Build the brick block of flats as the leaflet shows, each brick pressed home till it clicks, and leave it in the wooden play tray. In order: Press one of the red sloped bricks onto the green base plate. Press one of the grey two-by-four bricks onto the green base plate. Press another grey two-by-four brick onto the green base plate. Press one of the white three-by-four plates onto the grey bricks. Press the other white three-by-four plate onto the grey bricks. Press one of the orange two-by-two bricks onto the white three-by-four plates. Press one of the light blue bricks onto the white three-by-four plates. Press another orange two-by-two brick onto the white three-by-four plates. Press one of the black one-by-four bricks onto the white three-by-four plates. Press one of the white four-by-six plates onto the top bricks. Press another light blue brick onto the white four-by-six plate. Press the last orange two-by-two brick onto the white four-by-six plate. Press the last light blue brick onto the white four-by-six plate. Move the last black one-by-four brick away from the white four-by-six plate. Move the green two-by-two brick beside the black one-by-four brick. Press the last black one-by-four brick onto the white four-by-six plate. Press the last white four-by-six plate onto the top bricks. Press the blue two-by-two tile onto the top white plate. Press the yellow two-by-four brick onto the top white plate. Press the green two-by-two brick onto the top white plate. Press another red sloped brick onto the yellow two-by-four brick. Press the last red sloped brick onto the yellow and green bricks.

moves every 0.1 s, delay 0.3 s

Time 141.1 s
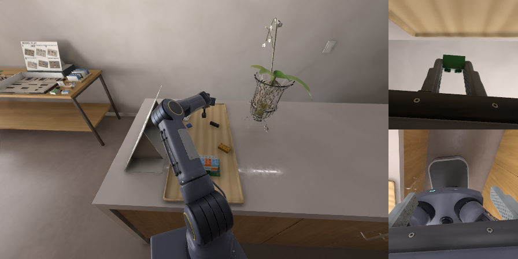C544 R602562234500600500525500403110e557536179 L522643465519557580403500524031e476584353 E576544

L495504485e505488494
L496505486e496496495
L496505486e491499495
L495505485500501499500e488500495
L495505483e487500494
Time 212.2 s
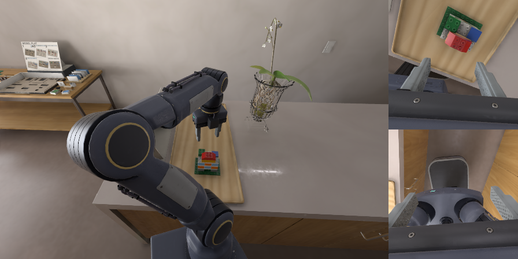C544 R602563235500600500525500403110e557536179 L513609350500600500596500527067e470542285 E576544

hold
hold
hold
hold
hold
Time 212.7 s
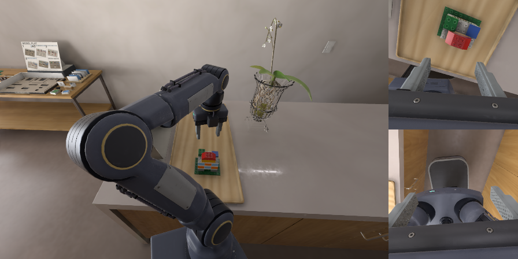C544 R602563235500600500525500403110e557536179 L513607350500600500598500520067e470543285 E576544

hold
hold
hold
hold
hold
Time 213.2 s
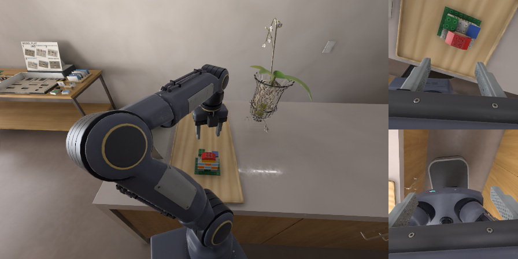C544 R602563235500600500525500403110e557536179 L513607350500600500598500521067e470543285 E576544

done
